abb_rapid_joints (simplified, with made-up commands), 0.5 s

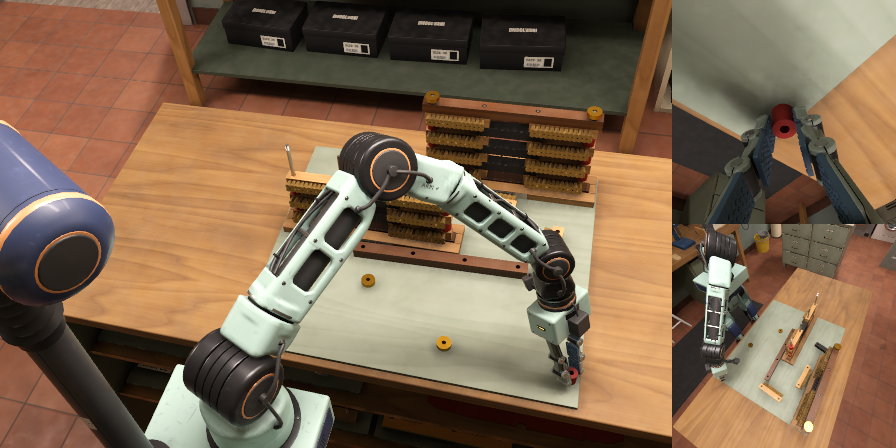R joints 24 60 -36 92 26 34 -122, 340 -474 862, -16 -24 -96, 84 -54 0, 22. Torso joints 429. Base. Camera -403 -382 2131, 60 26 -76, 27 -96 -11
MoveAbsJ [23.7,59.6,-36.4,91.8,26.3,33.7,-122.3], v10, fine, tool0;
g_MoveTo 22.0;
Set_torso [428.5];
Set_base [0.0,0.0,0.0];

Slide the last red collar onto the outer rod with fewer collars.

MoveAbsJ [17.6,56.9,-40.8,94.0,27.2,38.1,-116.8], v100, fine, tool0;
g_MoveTo 0.4;
Set_base [-0.1,0.1,0.0];
